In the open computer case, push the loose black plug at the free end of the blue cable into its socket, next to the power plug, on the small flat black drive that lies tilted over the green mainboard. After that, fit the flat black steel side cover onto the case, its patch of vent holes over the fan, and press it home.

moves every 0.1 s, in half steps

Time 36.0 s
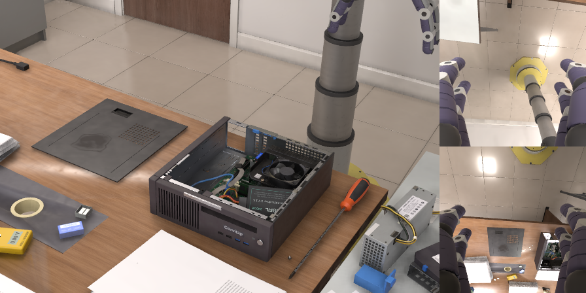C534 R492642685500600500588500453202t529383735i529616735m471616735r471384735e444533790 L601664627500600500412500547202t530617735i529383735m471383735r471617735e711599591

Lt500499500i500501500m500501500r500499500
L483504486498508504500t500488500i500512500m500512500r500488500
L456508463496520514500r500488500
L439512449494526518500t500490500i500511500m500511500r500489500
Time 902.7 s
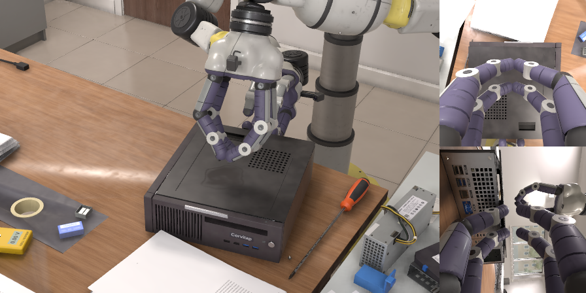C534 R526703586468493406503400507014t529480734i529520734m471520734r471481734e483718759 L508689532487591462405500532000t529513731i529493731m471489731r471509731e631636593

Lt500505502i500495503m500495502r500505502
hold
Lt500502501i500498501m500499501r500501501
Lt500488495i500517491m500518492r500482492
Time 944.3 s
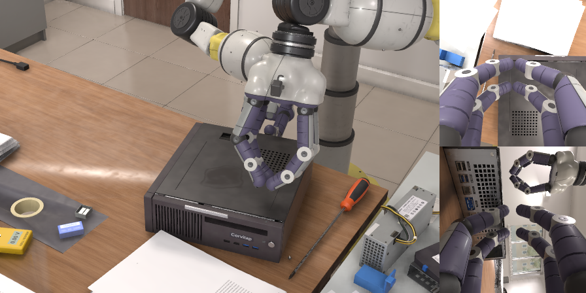C534 R526705589467489406504401510013t529481734i529520734m471520734r471480735e482720762 L525692516487591461405500532003t529517732i529489733m471485732r471513732e645637589

L440498556t500482493i500525488m500524489r500476489
L441498554t500472487i500538478m500538479r500462479
L440498556t500478489i500532481m500532482r500468482
L447498549t500484492i500524486m500524487r500477487
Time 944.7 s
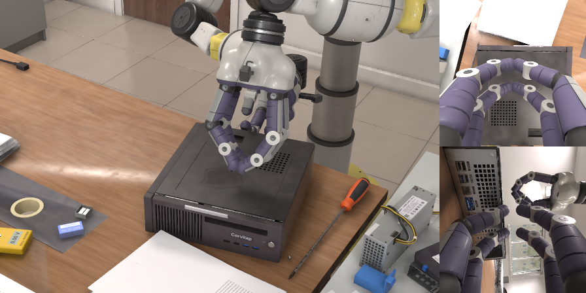C534 R526705589467489406504401510013t529481734i529520734m471520734r471480735e483720762 L512691528487591461405500532000t529511731i529493732m471489731r471508731e634637592

L467500533t500491495i500516491m500516492r500485492
Lt500497498i500508496m500508497r500493497
Lt500502500i500499500m500499500r500501500
Lt500505502i500495502m500495502r500505502
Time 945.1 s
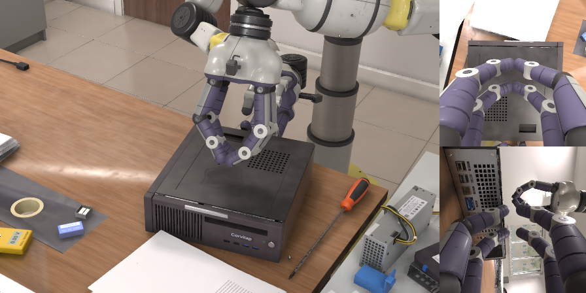C534 R526705589467489406504401510013t529481734i529520734m471520734r471480735e482720762 L508691532488591461405501532000t529514731i529492732m471488731r471510731e631636593

Lr500504502
Lt500500501i500500501m500499501r500501501
Lt500486495i500519492m500518492r500482492
Lt500475488i500535481m500534482r500466482
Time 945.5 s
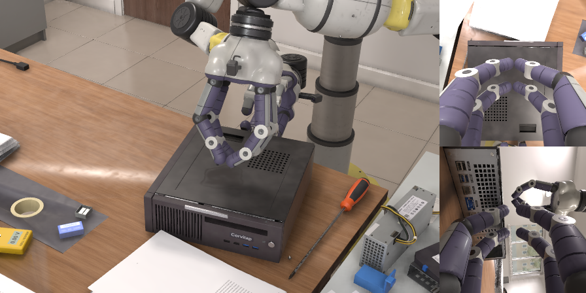C534 R526705589467489406504401510013t529481734i529520734m471520734r471480735e482720762 L508691532487591462405500532000t529513732i529492732m471488732r471510731e631637593

Lt500474487i500537478m500537479r500464479
Lt500481490i500528484m500528485r500472485
Lt500487493i500520489m500520490r500481490
Lt500493496i500512493m500511494r500489494
Lt500499499i500504498m500503499r500497499
Lt500505501i500495502m500495502r500505502
hold
